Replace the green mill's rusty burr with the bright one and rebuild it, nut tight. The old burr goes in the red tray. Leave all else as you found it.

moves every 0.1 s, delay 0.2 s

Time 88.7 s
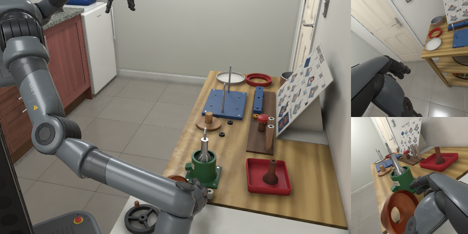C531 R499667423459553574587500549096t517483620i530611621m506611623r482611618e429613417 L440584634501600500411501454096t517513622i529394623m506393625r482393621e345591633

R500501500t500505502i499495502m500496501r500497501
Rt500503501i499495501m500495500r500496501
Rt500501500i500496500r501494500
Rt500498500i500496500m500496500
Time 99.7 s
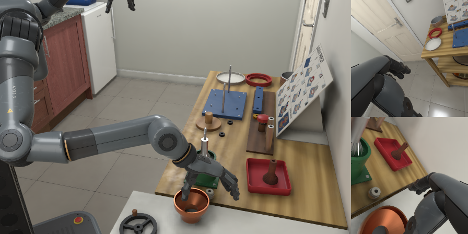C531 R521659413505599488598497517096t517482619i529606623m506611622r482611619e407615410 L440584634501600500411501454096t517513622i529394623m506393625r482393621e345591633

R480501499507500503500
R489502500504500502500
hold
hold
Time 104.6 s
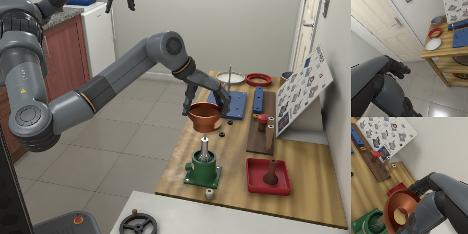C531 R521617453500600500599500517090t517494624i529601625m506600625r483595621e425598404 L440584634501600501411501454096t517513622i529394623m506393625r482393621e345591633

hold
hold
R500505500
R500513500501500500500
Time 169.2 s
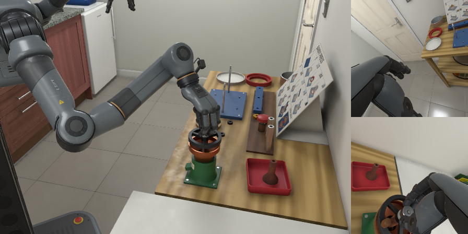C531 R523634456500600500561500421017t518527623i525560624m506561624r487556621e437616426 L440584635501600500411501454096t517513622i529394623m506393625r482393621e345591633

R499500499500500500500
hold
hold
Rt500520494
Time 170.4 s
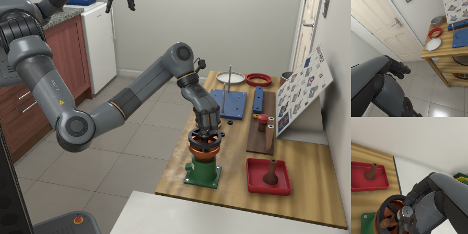C531 R523634456500600499561499420022t518525623i525563625m506563625r487557621e438616427 L440584634501600500411501454096t517513622i529394623m506393625r482393621e346591633

Rt499492500i501511500
R500500501t499497500m500507500r499511500 L499500501
Rt499501500
hold
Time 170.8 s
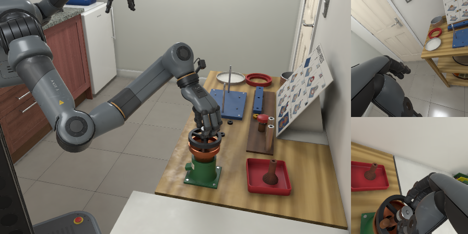C531 R523634456500600500561500421039t517517623i526573625m506572625r485569621e438616427 L440584634501600500411501454096t517513622i529394623m506393625r482393621e346591633

hold
R500500499 L501500499
hold
hold
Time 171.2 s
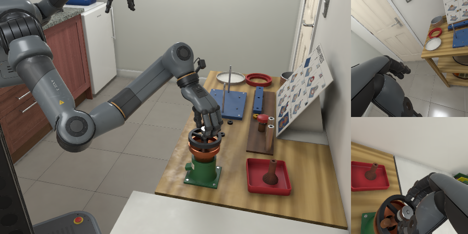C531 R523634456500600500561500421041t516518623i526575625m506575625r485575621e438616427 L440584635501600500411501454096t517513622i529394623m506393625r482393621e345591633

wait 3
R499500500
R498501501500498500500
R498501501500481500500
R499500501500460500500
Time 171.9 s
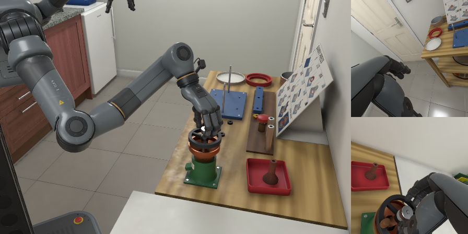C531 R523634456500600500561500421041t516518623i526575625m506575625r485575621e438616427 L440584634501600500411501454096t517513622i529394623m506393625r482393621e346591633

R499499501500447500500
R498499501500444500500e471481465
R499499501499444499500
R500499501500444499500t500502500i500499500m500498500r500498500
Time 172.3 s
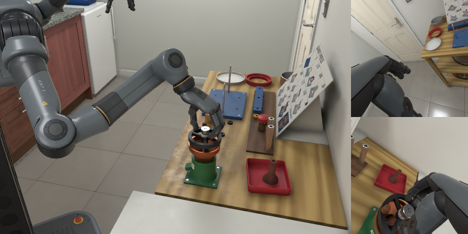C531 R522635456499600500595501469041t516518623i526575625m506575625r485575621e429613417 L440584634501600500411501454096t517513622i529394623m506393625r482393621e346591633

R500499500500444500500t500505500i500495500m500495500r500495500
R500499500500445499500m500495500r500495500
R501498500501463499500t500504500i500495500m500495500r500495500
R501498500501485499500t500503500i500495500m500495500r500495500
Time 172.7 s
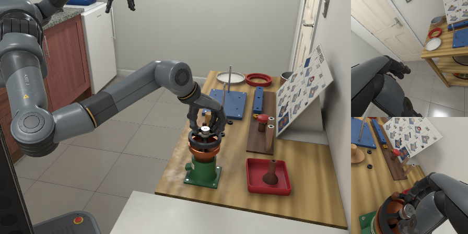C531 R522635456499600499587501549035t517521623i526572625m506572625r485572621e423604406 L440584634501600500411501454096t517513622i529394623m506393625r482393621e346591633

Rt500503500i500495500m500495500r500495500
Rt500503500i500495500m500495500r500494500
Rt500503500i500495500m500495500r500494500
Rt500504500i500495500m500497500r501494500
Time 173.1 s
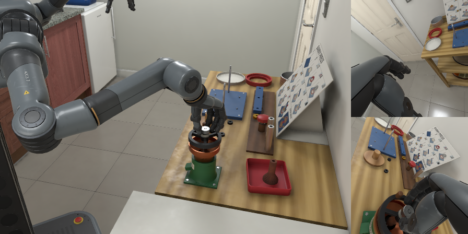C531 R523635456500600500574500568025t517525623i525566625m506566625r486566621e425600405 L440584634501600500411501454096t517513622i529394623m506393625r482393621e346591633

Rt500504500i500495500m500500499r501494500
Rt500499500i500497500r501494500
Rt501507499i500496499m500496499r500498500
Rt501515496i499493497m500493498
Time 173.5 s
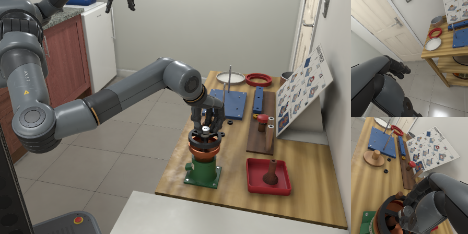C531 R523634456500600500574500568020t517527624i525562625m506565625r486558621e425600405 L440584634501600500411501454096t517513622i529394623m506393625r482393621e346591633

Rt501514496
Rt502515496i499492497m500494498
hold
R500500500500510500500
R500500500500523500500
R500500499501530500500t501516495i499491497m500493498
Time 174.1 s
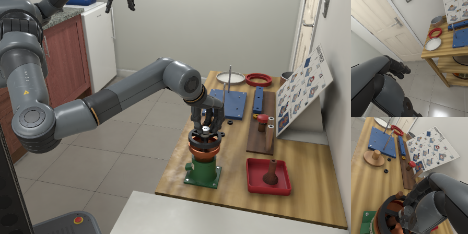C531 R522635456500600500574500568018t517528623i525561624m506564625r487557621e425600405 L440584634501600500411501454096t517513622i529394623m506393625r482393621e346591633

R500500499501531500500t501518494i499490496
R500500499500532500500t502520494i499488496m500491497
R501500499500532500500t502520493
R501500499500532500500
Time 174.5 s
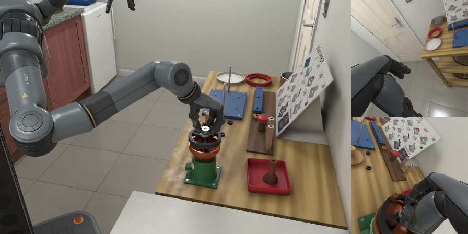C531 R523634456500600500594500534017t517529623i525561624m506564625r487557621e422603406 L440584634501600500411501454096t517513622i529394623m506393625r482393621e346591633

R501500498501532501500
R501500498501531500500
R501500498500532500500
R500500497500532500500
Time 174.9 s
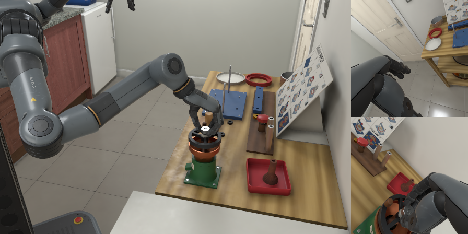C531 R523634456500600500599500487017t517529623i525561624m506564625r487557621e425608410 L440584635501600500411501454096t517513622i529394623m506393625r482393621e346591633

R500500497500531500500
R500500497501531501500
R500500496501531501500
R500500497500521500500
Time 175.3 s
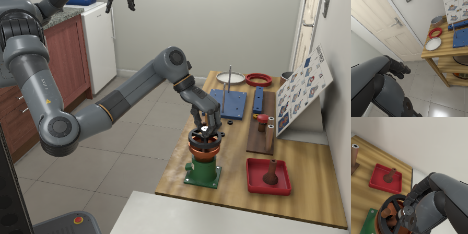C531 R523634456501600500583499444017t517529623i525561624m506563625r487557621e432613418 L440584635501600500411501454096t517513622i529394623m506393625r482393621e346591633

R500500497500509500500
hold
hold
R500500499500500500500
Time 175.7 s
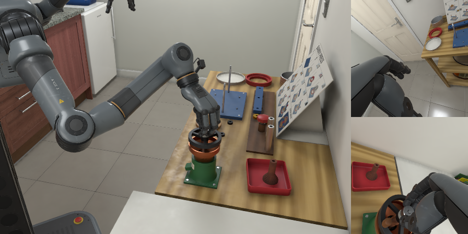C531 R523634456501600500561499421017t517528623i525560624m506563625r487557621e438615425 L440584635501600500411501454096t517513622i529394623m506393625r482393621e346591633

hold
hold
hold
R500500499500500500500
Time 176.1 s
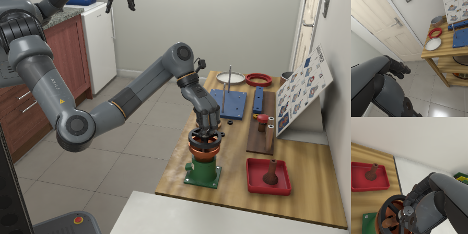C531 R523634456501600500560499420017t517528623i525560624m506563625r487557621e438615426 L440584635501600500411501454096t517513622i529394623m506393625r482393621e346591633

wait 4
Rt500512497i500494498m500496499
Rt500501500i500499500m500499500
Rt500499500i500501500m500501500r500501500
Rt500499500i500502500m500502500r500502500
Rt500499500i500502500m500502500r500503500
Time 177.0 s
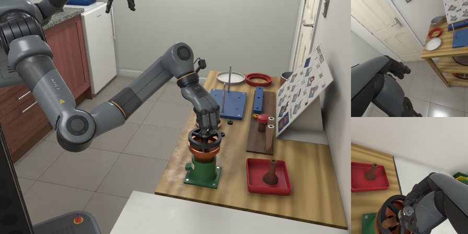C531 R523634456501600499560499420018t517527623i525561625m506563625r487557621e438615426 L440584634501600500411501454096t517513622i529394623m506393625r482393621e346591633

Rt500498500i500503500m500503500r500503500
Rt500493500i501509500m500508500r499510500
Rt500490500i501511500m500510500r499513500
Rt500494500i501509500r499511500
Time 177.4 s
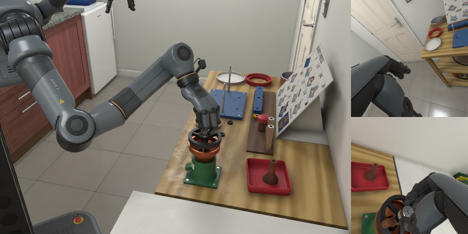C531 R523634456501600500560499420023t517525623i525563625m506566625r486560621e438615426 L440584634501600500411501454096t517513622i529394623m506393625r482393621e346591633

Rt500499500m500503499r499508500
hold
hold
hold
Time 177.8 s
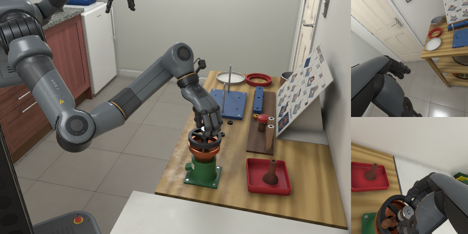C531 R523635456501600500560499420041t517517623i526574625m506575625r485573621e438615426 L440584634501600500411501454096t517513622i529394623m506393625r482393621e346591633

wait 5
R499500500
R498500500500499501500
R498500500500489501500
R499500500500468500500
R499500500500451500500
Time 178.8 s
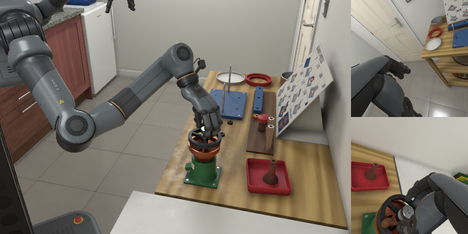C531 R523635456500600500561500421040t517518623i526575625m506575624r485575621e438615426 L440584634501600500411501454096t517513622i529394623m506393625r482393621e346591633

R498499500499445500500
R498499501499444500500e473479469
R499499501500443500500
R500499501500444499500t500506500i500495500m500496500r501494500
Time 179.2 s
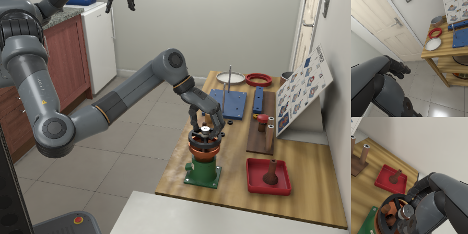C531 R522635456499600500595500470040t517518623i526575625m506575624r485575621e428611414 L440584634501600500411501454096t517513622i529394623m506393625r482393621e346591633

R501500500500444499500
R501499500501455499500t500506500i500495500m500496500r501494500
R501497500501477499500t500504500i500495500m500496500r501494500
R500499500501493500500t500504500i500495500m500496500r501494500
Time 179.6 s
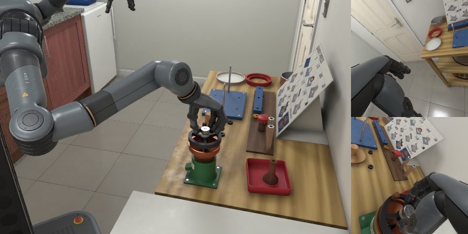C531 R522635456500600498586501551033t517522624i526571625m506572624r485571621e423601405 L440584634501600500411501454096t517513622i529394623m506393625r482393621e346591633

Rt500504500i500495500m500496500r501494499
Rt500504500i500495500m500496500r501494499
Rt500498500i500495500m500496500r501494500
Rt500498500i500495500m500496500
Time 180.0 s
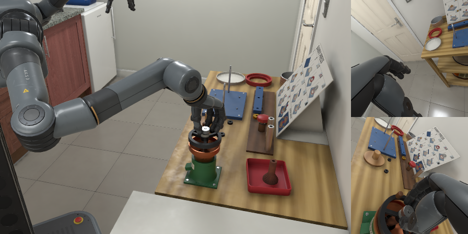C531 R522635456500600500574500568023t517527624i525565625m506567624r486564621e425599404 L440584634501600500411501454096t517513622i529394623m506393625r482393621e346591633

Rt500504499i500498499m500500499r500499500
Rt501514497i500494498m500498499
Rt502523493i499490496m500496498
Rt502524492i499488495m500494498
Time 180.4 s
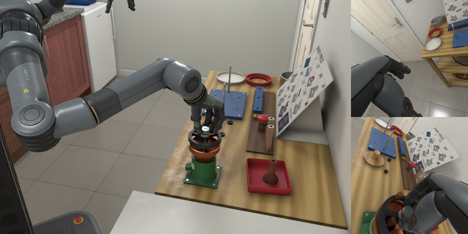C531 R523634456500600500574500568020t517526624i525561625m506564624r486558621e425599404 L440584634501600500411501454096t517513622i529394623m506393625r482393621e346591633

Ri499487496m500493498r500499500
R501499500
R501499500500506500500i499487496
R501500500500518500500t503522493i499487495 L500500500
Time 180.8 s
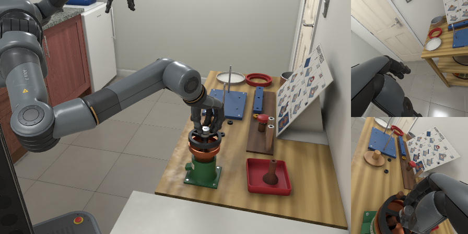C531 R522635456500600500574500567017t517530623i525561624m506564624r486559621e425599404 L440584634501600500411501454096t517513622i529394623m506393625r482393621e346591633

R501500500500528500500
R501500500500531500500
R501500499500531500500
R501500499500531500500
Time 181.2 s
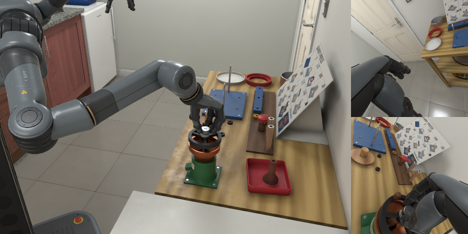C531 R522634456500600500587500548017t516529623i525561624m506564624r486558621e423600404 L440584634501600500411501454096t517513622i529394623m506393625r482393621e346591633

R501500499500532500500
R501500499501532500500
R501500498501531500500
R501500498500532500500
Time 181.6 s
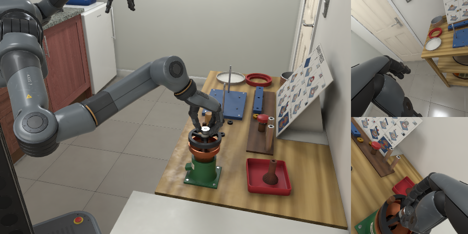C531 R523634456500600500600500503017t516530623i525561624m506564624r486558621e424605408 L440584635501600500411501454096t517513622i529394623m506393625r482393621e345591633

R501500497500532501500
R500500496500532501500
R500500496500532500500
R500500495500532500500t507522493i499489496m500491496 L500499498
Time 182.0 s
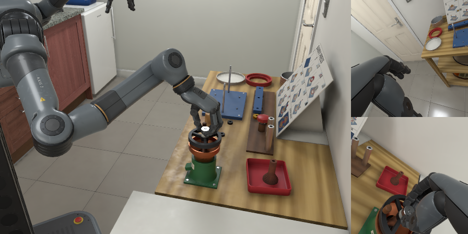C531 R523634457500600500591500458017t515529623i525560624m506565624r486558621e430610414 L440584635501600500411501454096t517513622i529394623m506393625r482393621e345591633

R500500495500527500500
R499500494500515501500t512523493
R499500498500500500500 B500500500
Rt507523492m500489496r500499500
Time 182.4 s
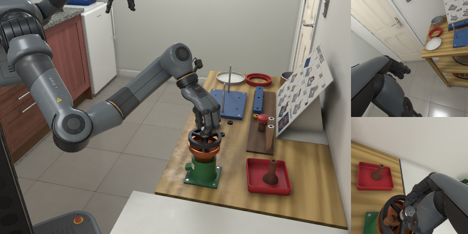C531 R523635457501600500565499424016t510529623i525558624m506565624r486558621e438614424 L440584635501600500411501454096t517513622i529394623m506393625r482393621e345591633

hold
R498499497t501520493m500488496
hold
R499499499500500500500
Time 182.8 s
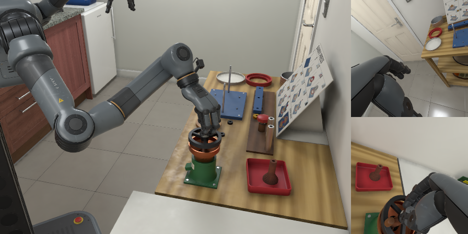C531 R524635457501600500565499424012t520532623i524557623m506565624r487557621e438614424 L440584634501600500411501454096t517513622i529394623m506393625r482393621e345591633

hold
hold
hold
hold
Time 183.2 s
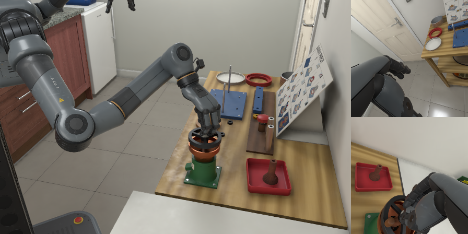C531 R524635458502600500564499423013t519532623i524557623m506565625r487557621e438614424 L440584634501600500411501454096t517513622i529394623m506393625r482393621e346591633

R499499500500500500500
Rt500520493i499493498m500487495
hold
hold
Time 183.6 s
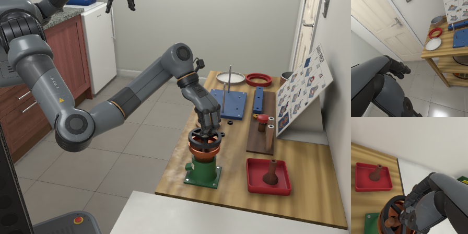C531 R524635458502600499564498423012t519532623i524557623m506565625r487557621e438614424 L440584635501600500411501454096t517513622i529394623m506393625r482393621e345591633

R499499500500500500500
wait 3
Rt500515495i500495498m500490496
Rt500505499i500498500m500496499
Rt500499500i500501500m500501500r500501500
Rt500499500i500501500m500501500r500502500
Rt500499500i500502500m500502500r500503500
Rt500498500i500502500m500502500r500503500
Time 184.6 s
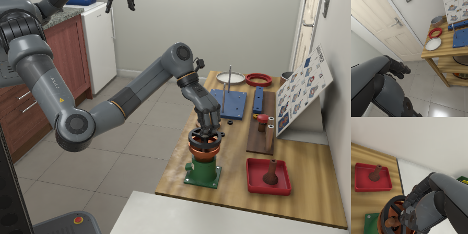C531 R524634458502600499564498423016t518531623i525558624m506567625r486557621e438614424 L440584634501600500411501454096t517513622i529394623m506393625r482393621e345591633

Rt500494500i501508500m500505500r499507500
Rt499489500i502517500m500510499r499514500
Ri502517500m500508499r499512500
Ri501508500m500502500r499509500
Rm500498500
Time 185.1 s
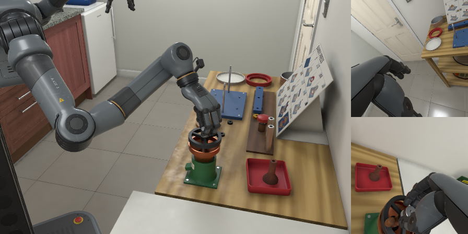C531 R524634458502600499564498423029t518525623i525567624m506573625r486566621e438614424 L440584634501600500411501454096t517513622i529394623m506393625r482393621e345591633

hold
R500500500
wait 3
R500500499
R497500497500499501500
R495500494501495502500
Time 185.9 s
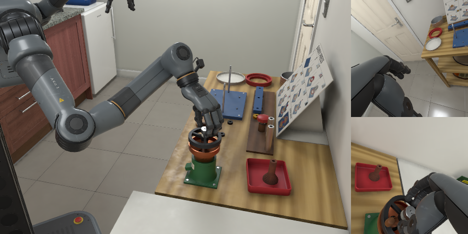C531 R524634458502600499564498423040t517519623i526575624m506575624r485575621e438614424 L440584634501600500411501454096t517513622i529394623m506393625r482393621e345591633

R496500495501477502500
R498500498500457501500t500503500i500498500m500497500r500497500
R498500501499447500500t500505500i500496500m500495500r500495500
R499499501500449499500m500495500e473482471
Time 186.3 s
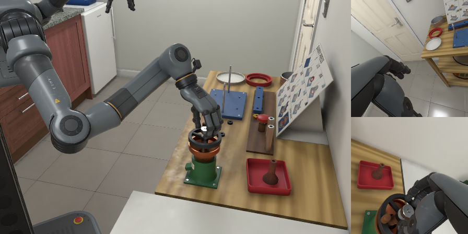C531 R522635456499600501575501433040t517519623i526575624m506575624r485575621e435613420 L440584635501600500411501453096t517513622i529394623m506393625r482393621e345591633

R500498501500468498500t500504500i500496500m500495500r500495500
R500499501500488499500t500503500i500496500m500495500r500495500
Rt500503500m500495500r500495500
Rt500504500i500496500m500495500r500495500
